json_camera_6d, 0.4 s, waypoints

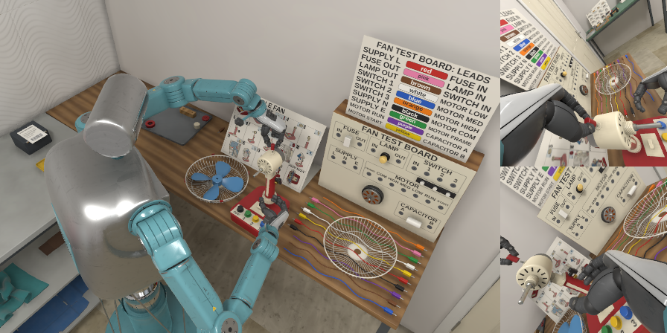R 65 116 1424, -39 -66 64, 87 -3 49, 37, tips 14 21 124, 21 73 125, 4 72 126. L 80 -76 1401, 0 69 73, -99 -11 10, 1, tips 15 -34 124, 17 -56 125, 7 -45 63. Base. Camera 1281, 2 -70 -71
{"right": {"position": [0.065, 0.116, 1.424], "rotation": [0.306, -0.750, -0.587, 0.869, -0.032, 0.494], "gripper": 0.037, "thumb": [0.014, 0.021, 0.124], "index": [0.021, 0.073, 0.125], "middle": [0.004, 0.072, 0.126]}, "left": {"position": [0.080, -0.076, 1.401], "rotation": [-0.153, 0.718, -0.679, -0.988, -0.111, 0.104], "gripper": 0.001, "thumb": [0.015, -0.034, 0.124], "index": [0.017, -0.056, 0.125], "middle": [0.007, -0.045, 0.063]}, "base": [0.000, 0.000, 0.000]}

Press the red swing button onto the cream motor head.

{"right": {"position": [0.065, 0.116, 1.424], "rotation": [0.306, -0.750, -0.587, 0.869, -0.032, 0.494], "gripper": 0.037, "thumb": [0.015, 0.021, 0.125], "index": [0.021, 0.072, 0.125], "middle": [0.004, 0.072, 0.126]}, "left": {"position": [0.080, -0.067, 1.410], "rotation": [-0.153, 0.718, -0.679, -0.988, -0.106, 0.110], "gripper": 0.000, "thumb": [0.019, -0.062, 0.112], "index": [0.021, -0.029, 0.112], "middle": [0.007, -0.045, 0.063]}, "base": [0.000, 0.000, 0.000]}
